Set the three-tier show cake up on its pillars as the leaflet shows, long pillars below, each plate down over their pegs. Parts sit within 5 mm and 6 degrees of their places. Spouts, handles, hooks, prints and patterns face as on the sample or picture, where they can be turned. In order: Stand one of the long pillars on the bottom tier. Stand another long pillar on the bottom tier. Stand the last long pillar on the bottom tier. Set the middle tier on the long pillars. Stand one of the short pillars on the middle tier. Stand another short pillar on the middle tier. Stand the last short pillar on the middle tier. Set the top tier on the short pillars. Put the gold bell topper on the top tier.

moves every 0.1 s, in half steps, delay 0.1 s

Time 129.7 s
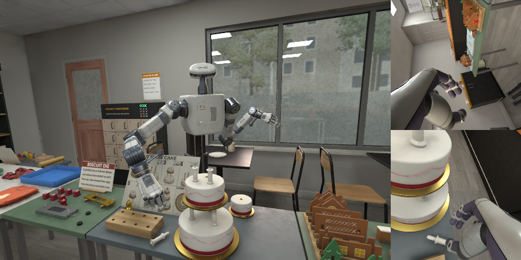C509 R463612437504596527561519423026t515526624i524567625m506567625r490540566l478539559e423559519 L658561627586547481516510598029t515475624i524431625m507431625r490460566l479461560e566593670

R483594489494484513500
R487574492494488511500
R489548494497492508500
R494522499
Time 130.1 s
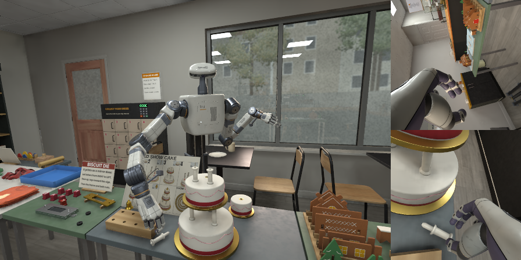C509 R460630435493597524567522429026t515526624i524567625m506567625r490540566l478539559e430563518 L659561627586547482516509598029t515475624i524431625m507431625r490460566l479461560e566593670

R500506500
hold
hold
hold
hold
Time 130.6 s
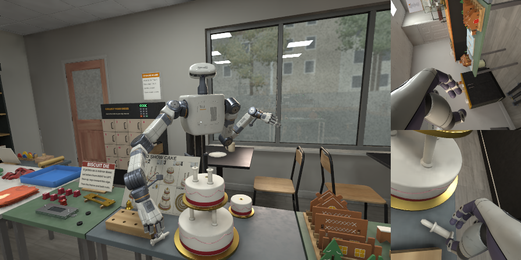C509 R459632435492597523567523429026t515526624i524567625m506567625r490540566l478539559e431563517 L658561627586547481516510598029t515475624i524431625m507431625r490460566l479461560e566593670

R500498498
hold
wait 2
R502516502
R504534503
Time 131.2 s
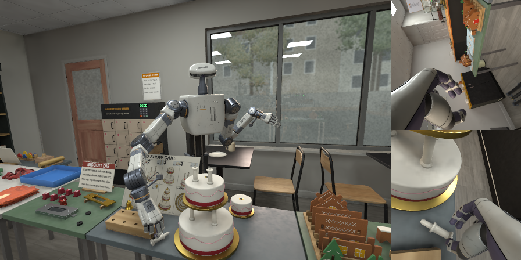C509 R459632435492597523567522429026t515526624i524567625m506567625r490540566l478539559e431563517 L658561627586547481516510598029t515475624i524431625m507431625r490460566l479461560e566593670

R504542503
R504540503
R502532502
R502526502
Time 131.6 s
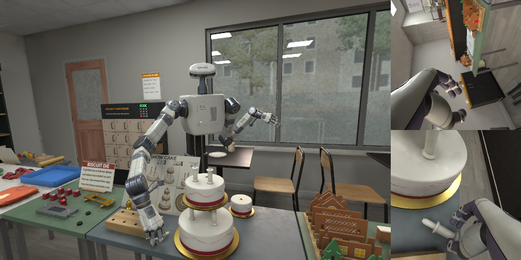C509 R460641436492597523567523429026t515526624i524567625m506567625r490540566l478539559e435566517 L659561627586547482516510598029t515475624i524431625m507431625r490460566l479461560e566593670

hold
R500504500
hold
Rt500504500i500496500m500495500
hold
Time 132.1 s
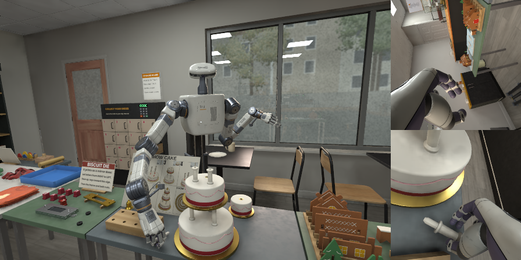C509 R460643436492597523567522429026t515526624i524567625m506567625r490540566l478539559e436567517 L658561627586547481516510598029t515475624i524431625m507431625r490460566l479461560e566593670

Ri500496500m500495500
Rt500503500i500496500m500495500
Rt500503500i500496500m500495500
Ri500495500m500495500
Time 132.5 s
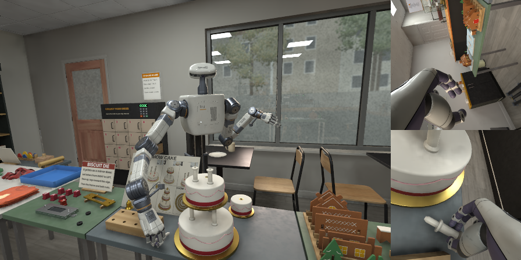C509 R460643436492597523567523429015t515531624i524561625m506561625r490540566l478539559e436567517 L658561627586547481516510598029t515475624i524431625m507431625r490460566l479461560e566593670

Rt500498500i500495500m500501500
Rt500502500i500499500m500498499
Rt501509498i499499499m500496498r500500498l501500499
Rt501515496i499497498m500493497r500500497l501500497
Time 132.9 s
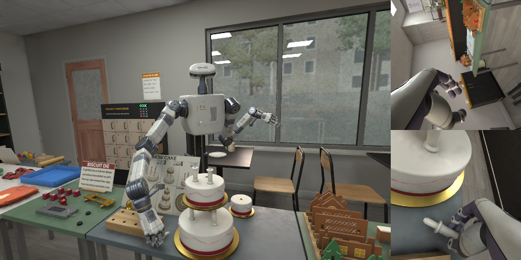C509 R460643436492597523567523429014t515530625i524558626m506559625r490540566l478539559e436567517 L658561627586547481516510598029t515475624i524431625m507431625r490460566l479461560e566593670

Rt501515495i499495498r500500497
Rt501514496i499493498m499492497r500500497l501500497
Rr500500497
Rr500500497l501501498
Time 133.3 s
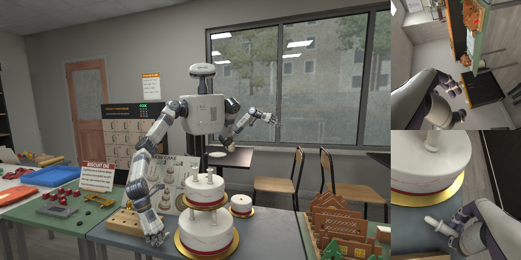C509 R460643436492597523567523429011t515532624i524559625m506558625r490540562l479539556e436567517 L658561627586547481516510598029t515475624i524431625m507431625r490460566l479461560e566593670

Rr500500497l500500498
R500492500
R500474500m500493497r500501497l500500498e475492502
R500448500
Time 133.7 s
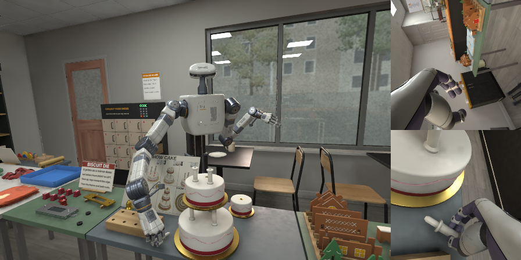C509 R460642436492597523567523429011t515532624i524558625m506558625r490540559l479539554e434566517 L659561627586547482516510598029t515475624i524431625m507431625r490460566l479461560e566593671

R500424500
R500408500r500501499l500501499
R500400500
R500396498
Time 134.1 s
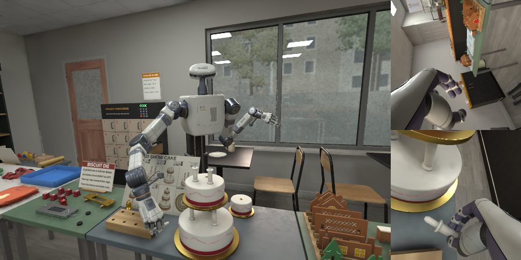C509 R460625436492597523567523429011t515532624i524558625m507558625r490541557l479540552e426560518 L658560627586547481516510598029t515475624i524431625m507431625r490460566l479461560e566593671

R500396500r499501499l500501499
R500396500
R500396500
R500400500
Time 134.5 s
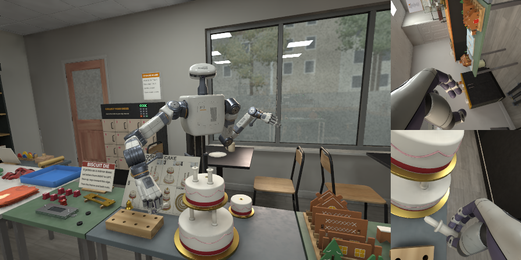C509 R460603436492597523567522429011t515532624i524558625m507558625r490542556l478541551e421553517 L658561627586547481516510598029t515475624i524431625m507431625r490460566l479461560e566593671

R500406500e491462491
R502424500
R500444500
R500468500
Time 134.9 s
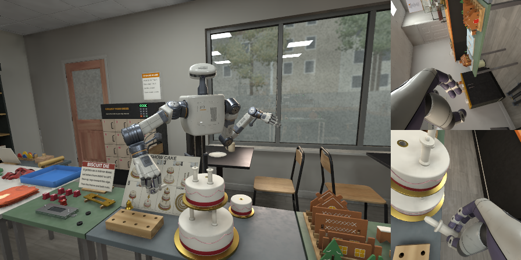C509 R460585436492597523567523429011t515532624i524558625m507558625r490542556l478542551e420546516 L658561627586547482516510598029t515475624i524431625m507431625r490460566l479461560e566593671

R500486500
hold
hold
hold
R500500498
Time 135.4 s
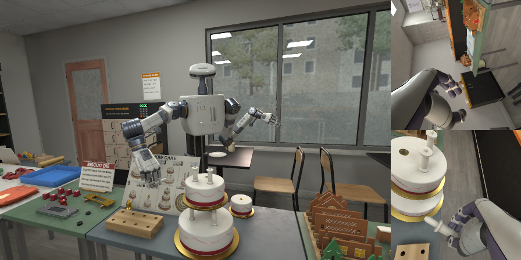C509 R460582436492597523567523429011t515532624i524558625m507558625r490542556l478542551e420546515 L658561627586547481516510598029t515475624i524431625m507431625r490460566l479461560e566593671

R501498492498498502500
R502494486495496505500
R503490478493494507500e510484487
R504486470490494511500e512476486
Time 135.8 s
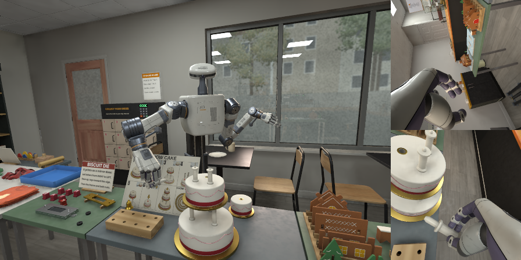C509 R461581433488597520568523431011t515532624i524558625m507558625r490542556l478542551e422544513 L658561627586547482516510598029t515475624i524431625m507431625r490460566l479461560e566593671

R507478465486490514500e519476481
R514470460481484517500e524472477
R523460453472474524500e521464479
R533446452461464529500e513460484
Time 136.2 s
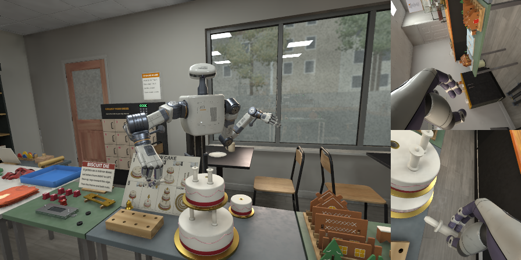C509 R463574424474596504573523436011t515532624i524558625m507558625r490542556l478542551e426538509 L658561627586547482516509598029t515475624i524431625m507431625r490460566l479461560e566593671

R548438461451454531500e497458493
R556440476445448530500e476462509
R559448495444448524500e463470519
R561456511445448516500e451474529
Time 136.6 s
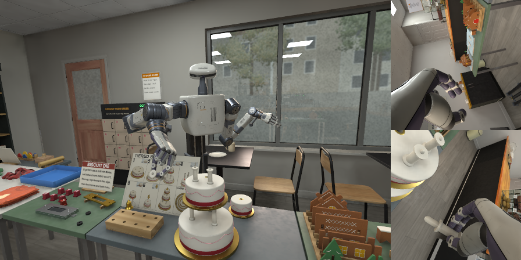C509 R474562416461581457588520457011t515532624i524558625m507558625r490542556l478542551e423530510 L659561627586547482516509598029t515475624i524431625m507431625r490460566l479461560e566593671

R565462524444446510500e449470531
R568468534445446506500e451474533
R566474544449448501500e455478534
R563478550456450496500e459478532
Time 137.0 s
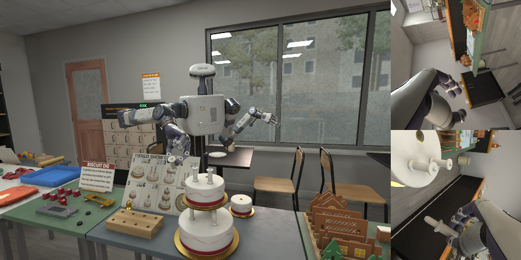C509 R489553421482554418598514487011t515532624i524558625m507558625r490542556l478542551e413525517 L658561627586547481516510598029t515475624i524431625m507431625r490460566l479461560e566593671

R561484555461452492500e466480527
R558488561465456489500e470484526
R555490567470458487500e476486523 Le496498497
R549494568473460488500e483492522
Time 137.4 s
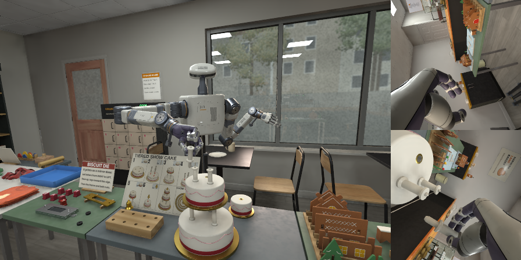C509 R502549434514530406598508517011t515532624i524558625m507558625r490542556l478542551e407521522 L658560627586547482516509598029t515475624i524431625m507431625r490460566l479461560e566593671

R541496563479466489500e486502514
R532498555485472490500
R527502549489476490500
R518502539491482493500
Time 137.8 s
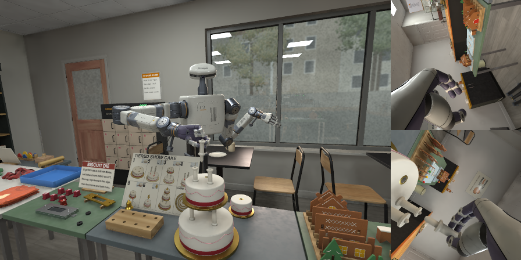C509 R511548446536516408593504537011t515532624i524558625m507558625r490542556l478542551e404523525 L659561627586547481516510598029t515475624i524431625m507431625r490460566l479461560e566593671

R515500533493484495500
R514500526495488495500
R509500520496492497500
R504502513498494498500
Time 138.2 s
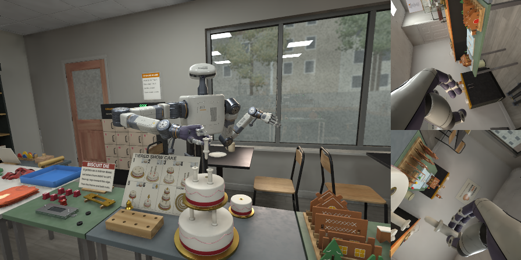C509 R514548452545511411589503545011t515532624i524558625m507558625r490542556l478542551e403525527 L658561627586547481516510598029t515475624i524431625m507431625r490460566l479461560e566593671

hold
R500500500500500500500
hold
hold
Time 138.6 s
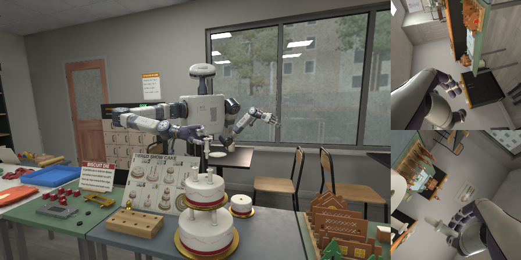C509 R514548453546510412589503546011t515532624i524558625m507558625r490542556l478542551e403525527 L658561627586547481516510598029t515475624i524431625m507431625r490460566l479461560e566593671

R500518500
R500540500
R500562500
R500570498
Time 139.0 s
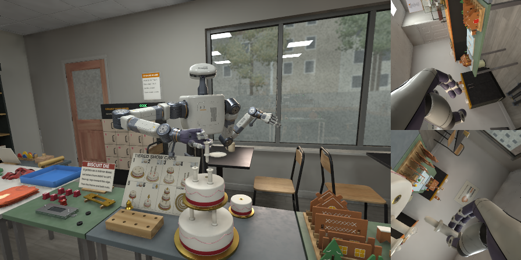C509 R514555453546511412589503546011t515532624i524558625m507558625r490542556l478542551e403530527 L658561627586547481516510598029t515475624i524431625m507431625r490460566l479461560e566593671

R500564500
R500544500
R500522500
hold
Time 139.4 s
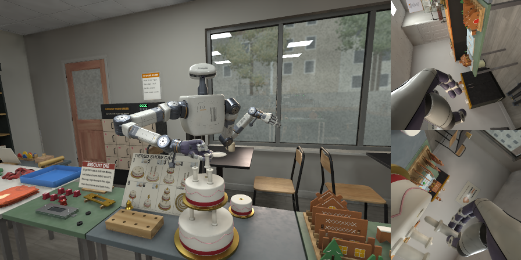C509 R514566453546511412589502546011t515532624i524558625m507558625r490542556l478542551e404536527 L658561627586547481516510598029t515475624i524431625m507431625r490460566l479461560e566593671

hold
hold
R499508504
R499516506498500498500
R499518504
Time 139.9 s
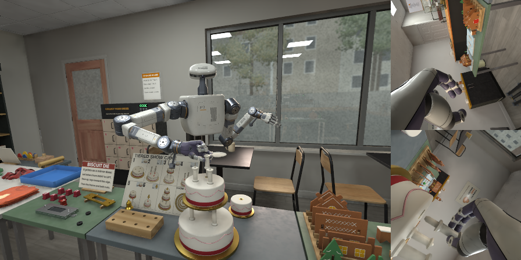C509 R514567453546510412589503546011t515532624i524558625m507558625r490542556l478542551e404538527 L659561627586547481516510598029t515475624i524431625m507431625r490460566l479461560e566593671

R500516500
R500508500
hold
hold
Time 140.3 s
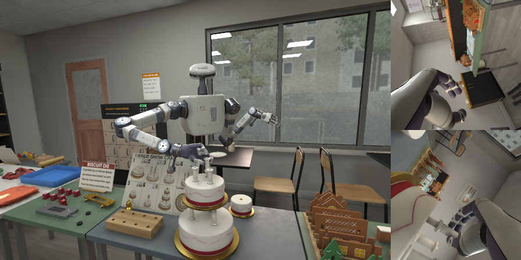C509 R514569453546509412589502546011t515532624i524558625m507558625r490542556l478542551e404539528 L658561627586547481516510598029t515475624i524431625m507431625r490460566l479461560e566593671

hold
hold
R500502502
hold
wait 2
